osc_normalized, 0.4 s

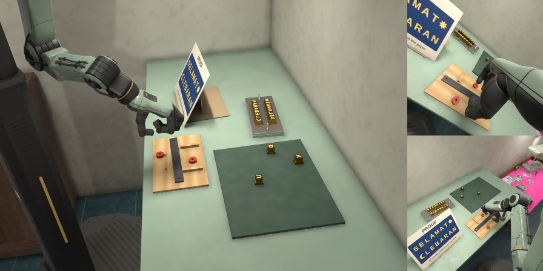R 215 -267 99, 0 1 -100, 85 -53 -1, 25, tips 22 26 129, 22 87 130, 7 53 89, -13 48 80. Base. Camera -279 -1134 757, 49 66 -56, 76 -64 -8

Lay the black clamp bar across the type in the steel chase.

[0.103, -0.127, -0.214, 0.000, 0.000, 0.000, 0.56, 0.000, 0.000, 0.000, 0.000, 0.000, 0.000, 0.000, 0.000, 0.000, 0.000, 0.000, 0.000, 0.000, 0.000, 0.000]
